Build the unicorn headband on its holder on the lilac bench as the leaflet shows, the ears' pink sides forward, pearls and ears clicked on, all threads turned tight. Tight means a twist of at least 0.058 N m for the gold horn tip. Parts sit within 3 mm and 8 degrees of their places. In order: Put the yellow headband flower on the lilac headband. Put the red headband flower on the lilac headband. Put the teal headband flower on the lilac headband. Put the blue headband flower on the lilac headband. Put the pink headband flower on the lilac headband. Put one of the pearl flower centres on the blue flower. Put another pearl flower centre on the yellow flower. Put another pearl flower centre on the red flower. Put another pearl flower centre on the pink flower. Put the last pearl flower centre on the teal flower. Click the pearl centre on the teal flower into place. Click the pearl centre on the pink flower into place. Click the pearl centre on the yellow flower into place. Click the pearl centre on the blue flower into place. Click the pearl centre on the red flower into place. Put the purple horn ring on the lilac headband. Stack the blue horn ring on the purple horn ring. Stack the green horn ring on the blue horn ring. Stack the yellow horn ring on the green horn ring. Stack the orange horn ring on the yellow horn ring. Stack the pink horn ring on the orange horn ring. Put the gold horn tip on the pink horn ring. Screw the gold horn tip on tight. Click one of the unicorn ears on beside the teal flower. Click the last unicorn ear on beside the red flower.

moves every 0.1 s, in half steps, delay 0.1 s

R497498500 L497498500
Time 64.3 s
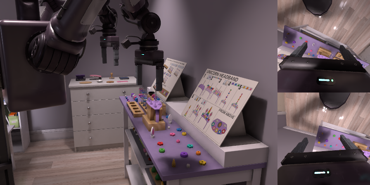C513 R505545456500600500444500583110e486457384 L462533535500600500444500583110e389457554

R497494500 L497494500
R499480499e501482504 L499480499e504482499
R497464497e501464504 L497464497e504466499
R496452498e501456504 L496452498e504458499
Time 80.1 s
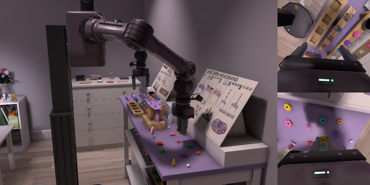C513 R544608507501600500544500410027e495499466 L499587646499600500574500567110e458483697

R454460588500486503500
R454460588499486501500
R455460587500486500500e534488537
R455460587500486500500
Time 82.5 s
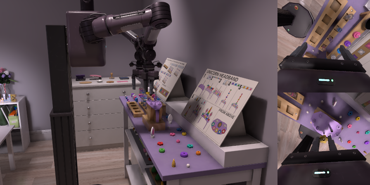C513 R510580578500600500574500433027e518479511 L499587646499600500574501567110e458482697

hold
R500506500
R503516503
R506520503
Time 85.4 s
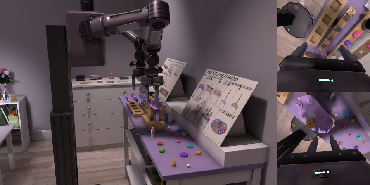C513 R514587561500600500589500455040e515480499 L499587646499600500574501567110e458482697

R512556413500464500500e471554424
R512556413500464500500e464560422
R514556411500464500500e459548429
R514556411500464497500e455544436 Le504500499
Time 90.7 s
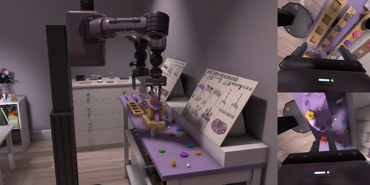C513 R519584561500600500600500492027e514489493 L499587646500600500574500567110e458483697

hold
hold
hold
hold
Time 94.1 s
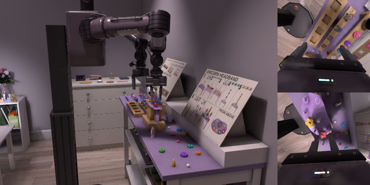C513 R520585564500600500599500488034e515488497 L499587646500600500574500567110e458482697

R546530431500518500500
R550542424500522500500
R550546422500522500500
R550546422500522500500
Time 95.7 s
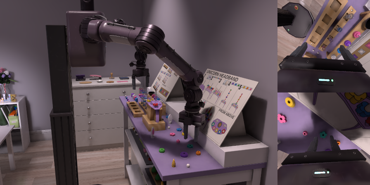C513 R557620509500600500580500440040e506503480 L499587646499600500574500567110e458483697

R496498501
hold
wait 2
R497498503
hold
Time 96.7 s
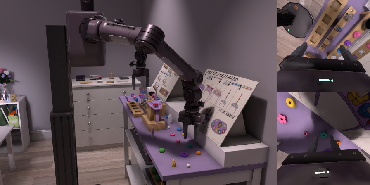C513 R557620510500600500580500440040e506503480 L499587646499600500574500567110e458483697

R497538503
R499534501
R497520500
hold
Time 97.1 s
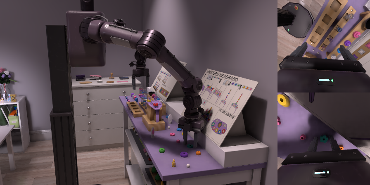C513 R557628510500600500580500440040e507508483 L499587646499600500574500567110e458483697

R497498500
R499498501500500500460
hold
hold
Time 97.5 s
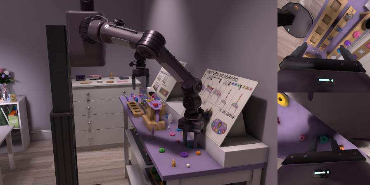C513 R557628510500600500580500440040e507508483 L499587646499600500574500567110e458483697

hold
R497498500
hold
hold
hold
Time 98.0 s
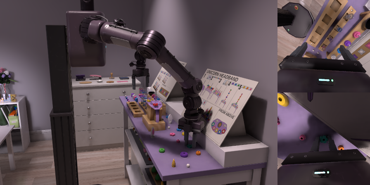C513 R557628510500600500580500440027e507508483 L499587646499600500574500567110e458483697

R497472500
R497444500
R496418504500498500500e494452478
R490402512500496500500
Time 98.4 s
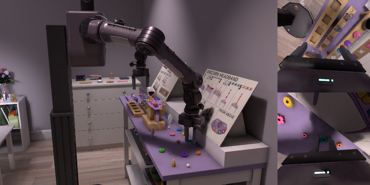C513 R557620510500600500580500440027e506505481 L499587646499600500574500567110e458483697

R480402532499488501500
R471412554499478501500
R461428570499470501500
R455442579500468500500
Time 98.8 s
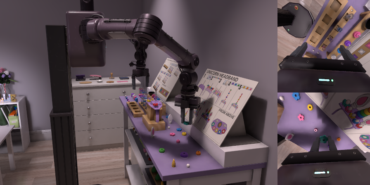C513 R552600519501600500587499450027e504494476 L499587646499600500574500567110e458483697

R454448586501466501500
R454448586501466501500
R451448586500466500500e524470541
R451450586500464500500e525468545
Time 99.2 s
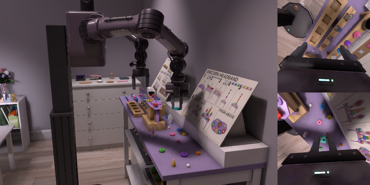C513 R542588538500600500597500474027e506489479 L499587646499600500574500567110e458483697

R452450587500464500500e526478549
R454450586499466501500e526478552
R452450584500466500500e523462563
R452450584501464501500e518452570
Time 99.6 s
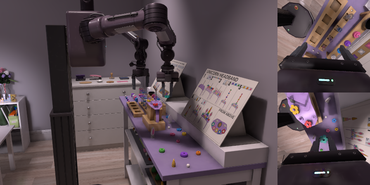C513 R532577557500600500600500502027e512483489 L499587646499600500574500567110e458483697

R452450584501464501500e514454574
R452448584500466500500e508448580
R452448584500466500500e502448582
R452456581500466500500
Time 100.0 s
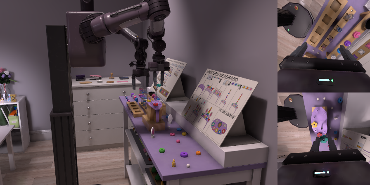C513 R522566576500600500596500529027e515471505 L499587646499600500574500567110e458483697

R459480570501470501500
R468512557501476501500
R480554537500484500500
R489586518501492499500
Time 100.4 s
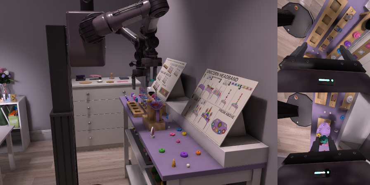C513 R514565591500600500588500548027e515467521 L499587647500600500574500567110e458483697

R494584505
R497562497
R499532496500500500500
hold
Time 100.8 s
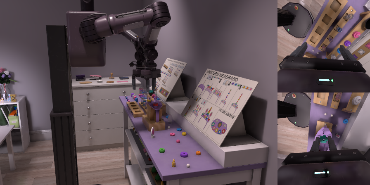C513 R514581593500600500587500550027e518477527 L499587646499600500574501567110e458483697

R497498497
R497498497
hold
hold
R500498494
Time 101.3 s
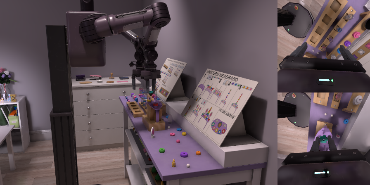C513 R513582593500600500587500550027e518477528 L499587646500600500574500567110e458483697

hold
R499500496
hold
hold
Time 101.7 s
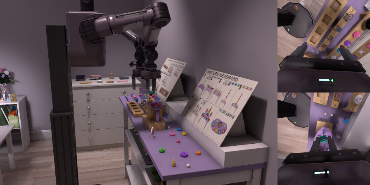C513 R514582592500600500587500550027e518477527 L499587646499600500574500567110e458483697

hold
R496506501
R493514504
R491518505
R494520505
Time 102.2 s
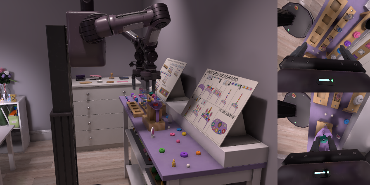C513 R513584593500600500587500550027e518479528 L499587646499600500574500567110e458483697

R496518501
R497514500
R497514497
R497516497
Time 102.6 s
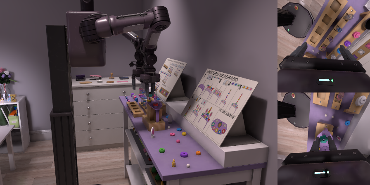C513 R513588594500600500587500550027e518481530 L499587646499600500574501567110e458483697

R499516499
R500516497
R500514497
R497508497500500500510
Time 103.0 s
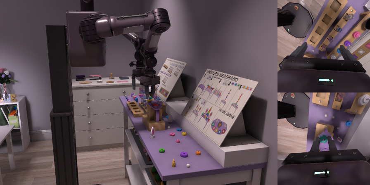C513 R513591594500600500587500550027e518484531 L499587646499600500574500567110e458483697

R497502497500500500507
hold
hold
hold
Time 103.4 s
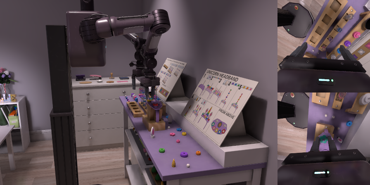C513 R513593594500600500587500550031e519484531 L499587646499600500574501567110e458483697

hold
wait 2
R497478497501502499500
R497452497503508500506
R499430499501520501500
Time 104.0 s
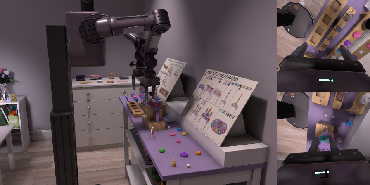C513 R513591594500600500587500550034e519483531 L499587646499600500574501567110e458483697

R499418499501530501500
R503418494503534500500
R510426488504534502500e493464466
R524444476504534502500
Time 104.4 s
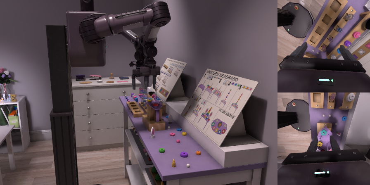C513 R513574594500600502595500531040e518476525 L499587646499600500574501567110e458483697

R537462463503536500500
R549480453503536500500
R559492446503536500500
R566500442503534500500
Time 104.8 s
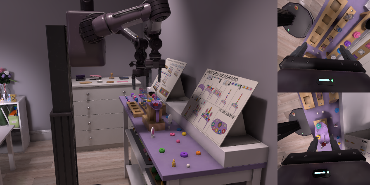C513 R521565587500600505600500504040e516472513 L499587646499600500574501567110e458483697

R566504439504534499500
R566504439504536499500
R566504439504536499500
R563510442504534499500
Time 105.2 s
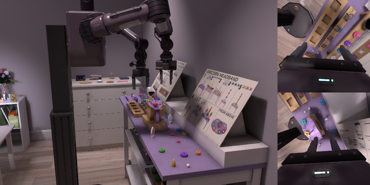C513 R536566574502600508597500477040e514474501 L499587646499600500574501567110e458483697

R556518449501534499500
R543534461501536499500
R530550473503536497500
R516566485503534497500
